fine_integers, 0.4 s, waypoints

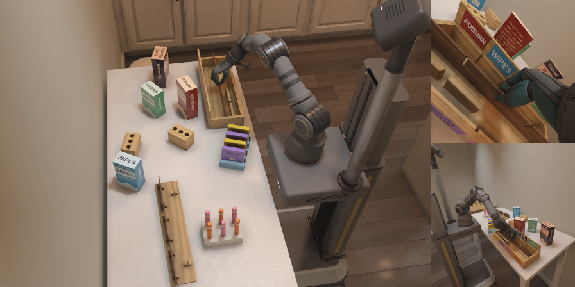R 307 -435 69, 4 1 -100, 100 6 4, 0, tips 13 34 104, 17 44 105, 2 43 105. Base. Camera 542 996 1373, -10 -64 -76, -99 15 1
30712,-43526,6949,21358,22694,538,0,1336,3415,10389,1750,4391,10465,190,4348,10462,0,0,0

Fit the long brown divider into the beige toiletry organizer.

30712,-43526,5749,21367,22686,545,0,1854,6430,8678,1596,2409,9320,429,3304,9833,23,-43,-10
